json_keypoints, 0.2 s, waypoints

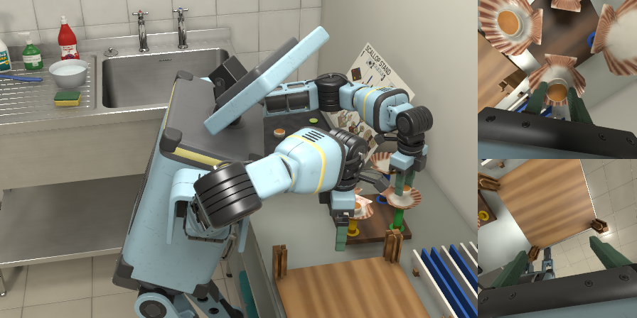R 333 -275 1190, 0 0 -100, 0 -100 0, 110. L 558 50 1064, 0 0 -100, 68 73 0, 38. Base. Camera 154 -1362 2092, -3 83 -55, 100 2 -1
{"right": {"points": [333.3, -274.5, 1310.1, 333.3, -209.7, 1190.0, 333.4, -339.7, 1190.2]}, "left": {"points": [557.7, 50.3, 1184.3, 577.6, 71.4, 1064.3, 538.4, 29.3, 1064.2]}, "base": [0.0, 0.0, 0.000]}

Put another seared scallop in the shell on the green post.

{"right": {"points": [333.5, -274.3, 1310.0, 333.4, -209.5, 1190.0, 333.5, -339.5, 1190.1]}, "left": {"points": [556.3, 50.6, 1177.3, 575.7, 71.1, 1057.3, 537.4, 30.0, 1057.3]}, "base": [-0.1, -0.1, 0.000]}
